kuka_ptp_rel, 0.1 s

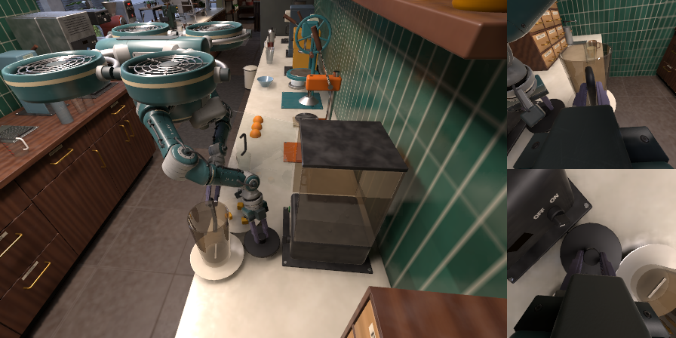R joints 60 55 -95 81 56 -57 89, 374 -358 54, 20 -22 -96, -74 -67 0, 31. L joints 38 -16 -94 66 14 -8 26, 200 -325 181, 9 -96 -27, -100 -9 0, 17. Torso joints 753. Camera 424 -892 798, -10 77 -63, 99 11 -3

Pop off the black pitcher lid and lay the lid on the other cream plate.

R: PTP_REL {A1 -0.74, A2 -0.80, A3 0.00, A4 -1.38, A5 -0.18, A6 0.85, A7 -0.10}
R: GRIP(0.5)
L: GRIP(0.0)
